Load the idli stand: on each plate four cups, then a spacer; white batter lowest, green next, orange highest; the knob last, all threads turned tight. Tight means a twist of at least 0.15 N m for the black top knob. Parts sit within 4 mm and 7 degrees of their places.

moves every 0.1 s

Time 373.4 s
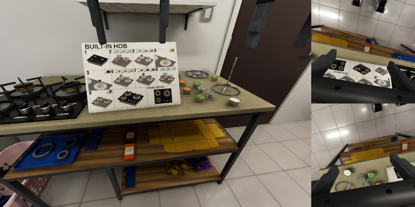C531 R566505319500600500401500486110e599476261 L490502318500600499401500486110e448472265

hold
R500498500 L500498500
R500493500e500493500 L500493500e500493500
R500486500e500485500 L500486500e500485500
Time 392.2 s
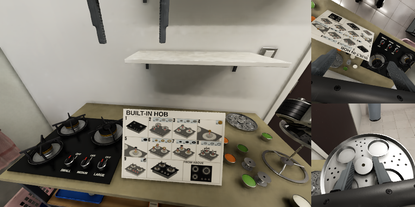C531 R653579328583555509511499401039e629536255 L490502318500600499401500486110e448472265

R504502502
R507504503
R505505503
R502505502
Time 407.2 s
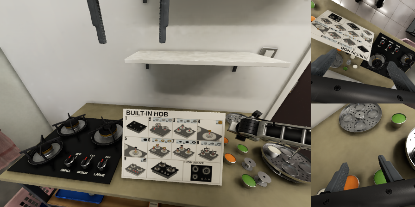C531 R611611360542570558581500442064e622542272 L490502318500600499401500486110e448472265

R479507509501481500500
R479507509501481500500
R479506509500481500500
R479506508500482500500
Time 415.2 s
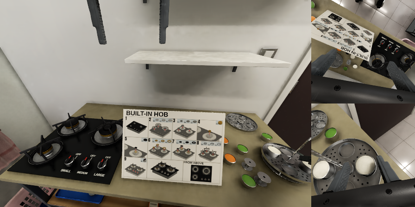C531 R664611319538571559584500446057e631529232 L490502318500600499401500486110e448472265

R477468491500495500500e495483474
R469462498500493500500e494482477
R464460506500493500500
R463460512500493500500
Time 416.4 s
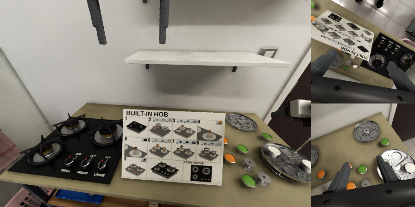C531 R618562336521571568596499471057e629519229 L490502318500600499401500486110e448472265

R463462520500494501500
R463463521500493500500
R463463521500493500500
R463463520500494500500
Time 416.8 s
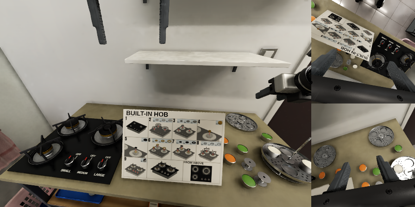C531 R602546344513571569598500481057e631527244 L490502318500600500401500486110e448472265

R466466517500495500500
R471471515500495500500
R479478512500496500500
R486486508
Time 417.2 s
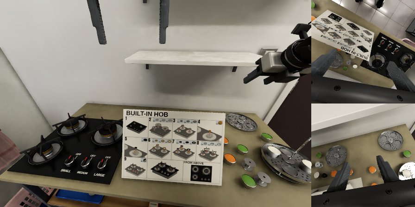C531 R591535350509571570599500488057e626535265 L490502318500600500401500486110e448472265

R493493504501499500500
hold
hold
hold
hold
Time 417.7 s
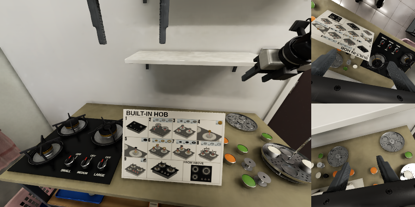C531 R590534351508571570599500488057e625536267 L490502318500600499401500486110e448472265

L499501501500501500500
L498503501499503499500
L497507503498506499500
L496511504498510498500
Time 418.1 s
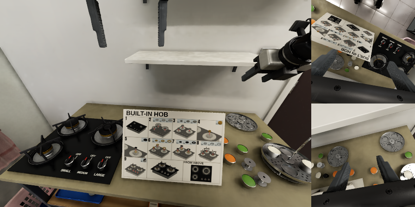C531 R590534351508570570599500488057e625536267 L490505319501600498400501492110e447472266

L495515506497514497500e486511512
L494519507497517496500e482515516
L493522508497520494500e479517517
L491525508498522493500e476519517
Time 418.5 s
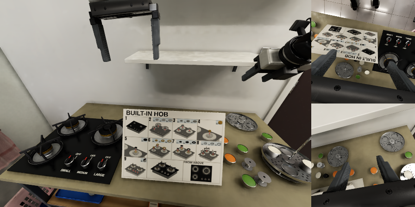C531 R590533351508571570599500488057e625536267 L487513321508599493402509519110e439478272

Re500497499 L490527508499525492500e473523518
L489529508500527491500e471527518
L488530509501529489500e469531517
L487531509503530487500e467535515
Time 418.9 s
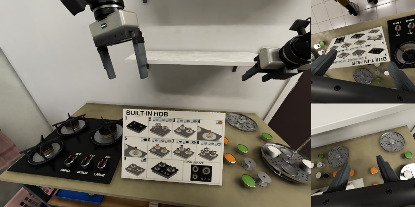C531 R590533351508570570599500488057e625535267 L482525325518598488420522556110e427489279

L485532510506531486500e465539512
L483532510509531486500e465543509
L481532510513530486500e464546504
L477531510516529487500e464548499
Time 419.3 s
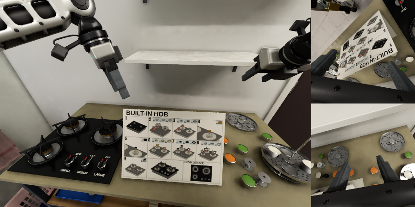C531 R590533351508571570599500488057e625535267 L474539329534594491458523588110e412507283

L473530510519528488500e464549493
L469529510521526490500e465547486
L465529509523523493500e467546481
L461528508526522497500e468544476
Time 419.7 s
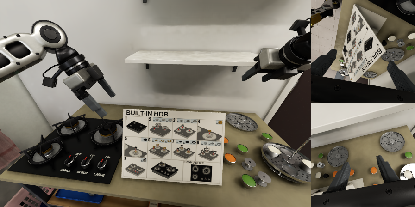C531 R590533351508571570599500488057e625535267 L461551333545589507495495600110e397527278

L457526507527520500500e470540469
L453524505527518505500e473536466
L450521502527517510500e476531463
L448518498526516514500e478526460
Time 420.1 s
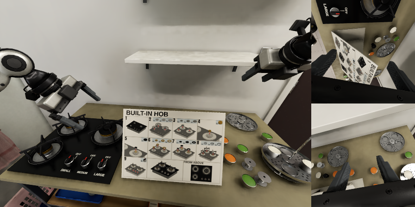C531 R590533351508571570599500488057e625535267 L440561335542586531523457587110e385543264

L447514496525515518500e480519458
L448511493523515522500e483511460
L451507491520515525500e486506462
L454502489517514527500e488502464
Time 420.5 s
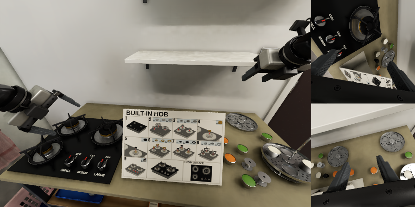C531 R590533351508571570599500488057e625535267 L418565332523583551557446562110e378549246

L458499488514513528500e490499466
L463496488512513528500e492496469
L468493489509513527500e493493472
L473492489507512526500e495492477
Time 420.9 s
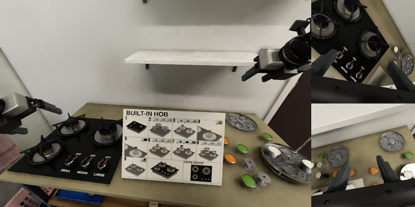C531 R590533351508570570599500488057e625535267 L403563327501578562585467541110e374547233

L478491491506511524500e497491482
L483491492504510521500e497492483
L487491494503508518500e498491488
L491493495502506515500e498493490
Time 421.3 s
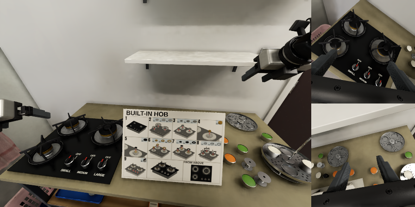C531 R590533351508571570599500488057e625535267 L396559324487572568596492527110e373543226

L494495496501505511500e499495493
L496497498500503506500
L498498499500501503500
hold
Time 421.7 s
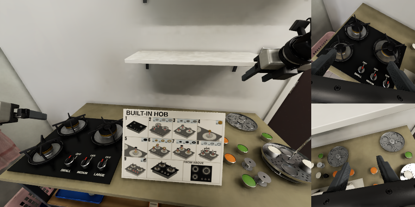C531 R590533351508570570599500488057e625535267 L395558323484571569597500523110e372542224

L500500500
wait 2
L496500498
L489499494500499500500
L480500489501498500500
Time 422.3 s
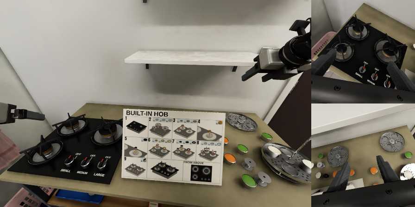C531 R590533351508571570599500488057e625535267 L393558322483571569597500523110e372538221

L473502484501498500460e506435461
L467507481501498500460
L461514479502497500471
L459521479502497500500
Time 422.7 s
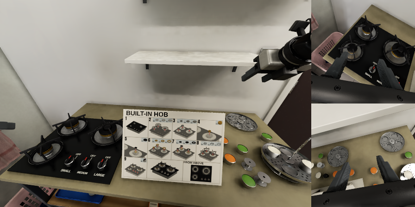C531 R590534351508570570599500488057e625535267 L379561314480569569596500527063e376514206

L460524479502498500500
L461525480502498501500
L462526480502498501500
L463527481502499501500
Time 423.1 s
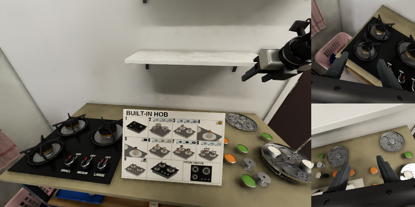C531 R590534351508571570599500488057e625535267 L362572305478567571595500530063e380507200

L463527481502499501500
L466525482502499501500
L470521484
L477516488501500501500
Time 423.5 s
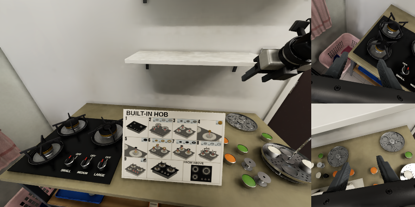C531 R590534351508570570599500488057e625535267 L348583298476565573595500531063e380505203

L484511492
L491507496
hold
L500500500
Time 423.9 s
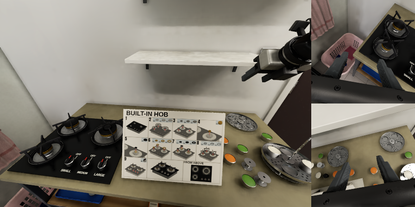C531 R590534351508570570599500488057e625535267 L343586295476564573595500531063e380503207

hold
hold
B499500497
B499500491
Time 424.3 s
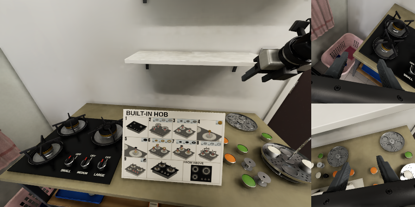C531 R590534351508571570599500488057e625535267 L343586295476564573595501531063e380503206

B500500481
B501500471
R501500500 L500500502 B500500461
B500500453
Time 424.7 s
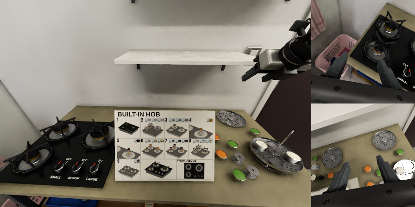C531 R590534351508571570599500488057e625535267 L343586296476564573595500531063e380503206

L501500500 B500500445
R501500500 B500500439
R501501500 L501500501 B500500433
L500500500500501500500 B500500427
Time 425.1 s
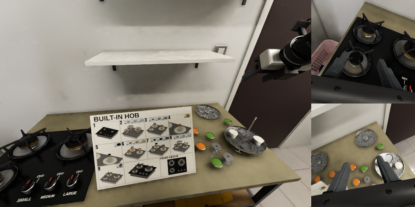C531 R591534350508570570599500488057e626535266 L343586296476564573595500531063e380504206

B500500422
L500500501 B500500420
B500500418
B500500417
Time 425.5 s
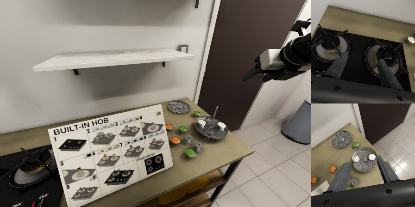C531 R591534350508570570599500488057e626535266 L343586296477564573595500530063e380503208

B500500418
R501500500 B500500420
B500500423
B500500426
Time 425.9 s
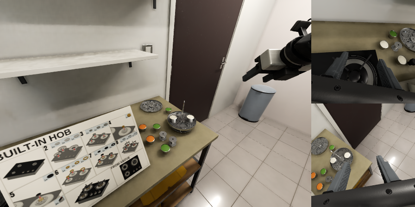C531 R591534350508570570599500488057e626535266 L343586296477564573595500530063e380503207

R499500500 B500500431
B500500437
L499500499 B500500445
B500500453
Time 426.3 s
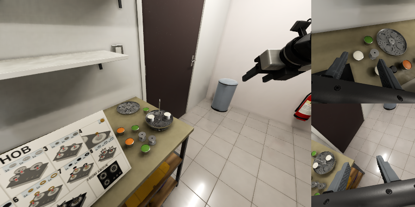C531 R591534350508570570599500488057e625535266 L343586296477564573595500530063e380503208

B500500461
R499500500 L500500499 B500500469
B500500479
R499500501 L500500499 B500500489
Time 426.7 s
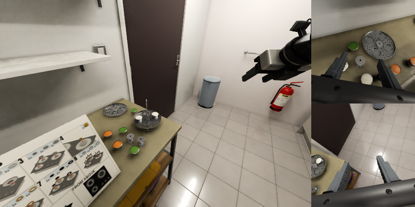C531 R590534350508570570599500488057e625535266 L343586296477564573595500530063e380503207

R499500501 L499500498
hold
L500500500500499500500
L500500500
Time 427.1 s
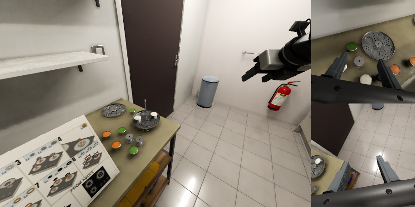C531 R590534351508571570599500488057e625535267 L343586295476564573595501531063e380503207

L500500500
hold
hold
L497503500501503500500
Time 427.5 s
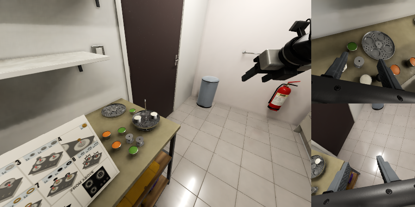C531 R590534351508571570599500488057e625535267 L343586295476564573595500531063e380503206

L496508501501507500500e501487529
L499515502501511500500e497496531
L503521502502514500500
L509529500503517500500
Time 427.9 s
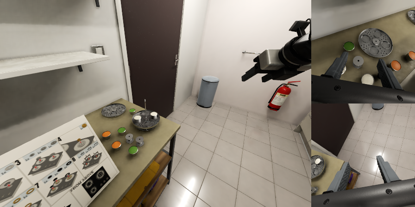C531 R590534351508571570599500488057e625535267 L342592296487562577599500516063e379502217

L515536499504519500500
L519539498505519500500
L519538497504519500500
L517534497503517500500
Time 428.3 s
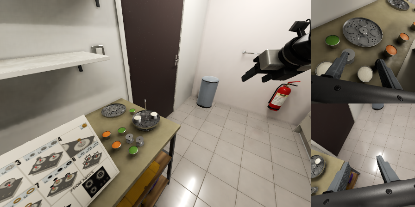C531 R590534351508571570599500488057e625535267 L350607295510558581599500488063e374518218

L514530497503515499500
L511522498502511499500
L507514498501507500500
L504506499501504500500
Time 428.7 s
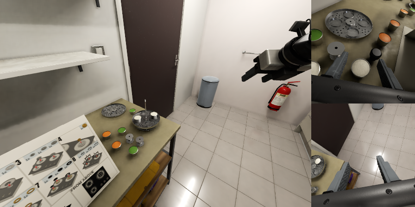C531 R590534351508571570599500488057e625535267 L355617294524555580596500471063e372531216

L501502500
hold
hold
hold
